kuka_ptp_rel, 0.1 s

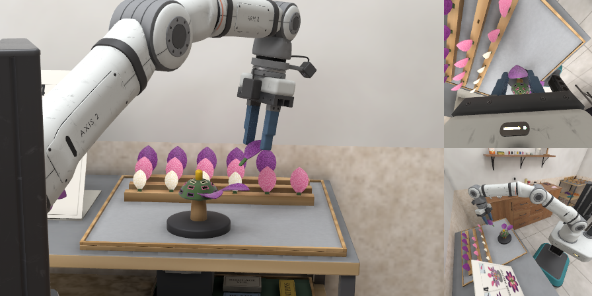R joints 53 52 43 4 94 23, 481 -531 156, -5 17 -98, -97 -25 0, 42. Torso joints 411. Camera -757 -1 464, 91 -34 -23, -34 -94 1

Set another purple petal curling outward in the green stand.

PTP_REL {A1 0.87, A2 -0.84, A3 3.51, A4 2.11, A5 -0.51, A6 1.93}
GRIP(38.9)
